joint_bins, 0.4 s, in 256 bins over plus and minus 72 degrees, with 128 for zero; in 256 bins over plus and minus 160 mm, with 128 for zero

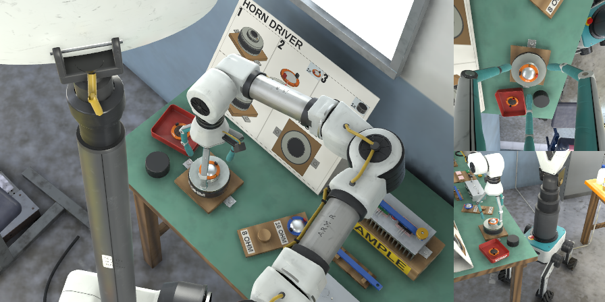R joints 109 31 -106 97 -82 78 121, 531 -44 91, 0 1 -100, -54 84 1, 91, tips 0 -52 200, 45 26 199, -45 26 199. Torso joints 246. Camera -304 -195 1630, 50 6 -87, 19 -98 3

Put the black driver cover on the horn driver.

125 115 134 118 128 132 52 133 128 128 128 128 128 128 128 128 128 128
